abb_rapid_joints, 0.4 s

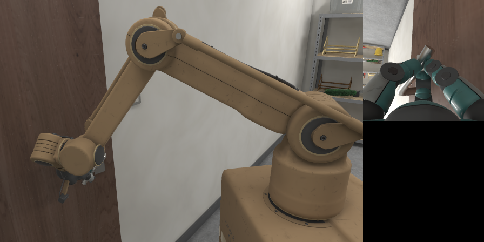R joints 22 65 144 -45 88 26, 559 -383 981, -24 -66 -71, 72 -61 33, 7, tips 0 -16 119, 11 6 120, -12 7 121. Torso joints 255. Camera 386 495 1453, -16 -93 -33, -99 17 -1
MoveAbsJ [22.4,64.7,143.6,-44.8,88.2,25.9], vmax, fine, tool0;
g_MoveTo 7.3;
Set_thumb [0.0,-15.6,119.2];
Set_index [10.7,6.2,120.4];
Set_middle [-12.2,7.1,121.4];
Set_torso [254.6];

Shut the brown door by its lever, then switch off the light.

MoveAbsJ [27.1,70.5,135.2,-43.8,79.4,17.1], vmax, fine, tool0;
g_MoveTo 0.0;
Set_thumb [0.0,-12.6,117.3];
Set_index [8.1,4.4,118.7];
Set_middle [-8.0,4.9,119.3];
